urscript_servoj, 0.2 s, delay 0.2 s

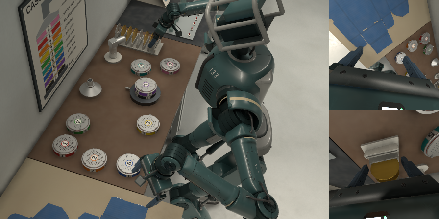R joints 109 111 -124 117 -115 59 -150, 337 -515 818, 38 -10 -92, 27 96 0, 90. L joints 121 105 -95 123 -86 93 -132, 335 447 1014, 36 -8 -93, 45 -86 25, 110. Torso joints 337. Base. Camera 344 1127 2141, -4 -67 -74, -100 -3 9
servoj([1.9108, 1.9291, -2.1658, 2.0459, -2.0007, 1.0262, -2.6221]) # right
rq_move(46) # right
servoj([2.1087, 1.8405, -1.6607, 2.1403, -1.4960, 1.6273, -2.3011]) # left
rq_move(0) # left
set_torso([0.337])
set_base([0.000, 0.000, 0.0000])

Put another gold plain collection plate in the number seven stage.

servoj([1.8830, 1.9200, -2.1576, 2.0407, -1.9969, 1.0055, -2.6148]) # right
servoj([2.1090, 1.8400, -1.6599, 2.1400, -1.4952, 1.6287, -2.3008]) # left
